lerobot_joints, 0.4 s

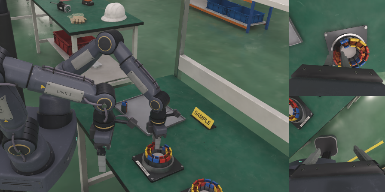R joints -11 2 -8 111 -21 70 11, 361 -261 266, 0 0 -100, 0 -100 0, 110. L joints -24 56 -10 81 -14 51 46, 532 50 76, 0 1 -100, 32 -95 -1, 23. Torso joints 528. Base. Camera 501 -1064 980, -2 86 -51, 100 5 4
{"right_j1.pos": -10.8, "right_j2.pos": 1.9, "right_j3.pos": -7.8, "right_j4.pos": 110.6, "right_j5.pos": -21.1, "right_j6.pos": 69.9, "right_j7.pos": 10.8, "right_grip.pos": 100, "left_j1.pos": -23.9, "left_j2.pos": 55.9, "left_j3.pos": -10.1, "left_j4.pos": 80.7, "left_j5.pos": -14.1, "left_j6.pos": 51.2, "left_j7.pos": 45.9, "left_grip.pos": 21, "t1.pos": 528.4, "forward.pos": 0.0, "left.pos": 0.0, "turn_left.pos": 0.0}

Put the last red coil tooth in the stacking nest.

{"right_j1.pos": -10.8, "right_j2.pos": 2.0, "right_j3.pos": -7.8, "right_j4.pos": 110.6, "right_j5.pos": -21.1, "right_j6.pos": 69.9, "right_j7.pos": 10.7, "right_grip.pos": 100, "left_j1.pos": -23.6, "left_j2.pos": 56.6, "left_j3.pos": -10.1, "left_j4.pos": 80.6, "left_j5.pos": -14.1, "left_j6.pos": 50.5, "left_j7.pos": 45.8, "left_grip.pos": 0, "t1.pos": 528.4, "forward.pos": 0.0, "left.pos": -0.1, "turn_left.pos": 0.0}
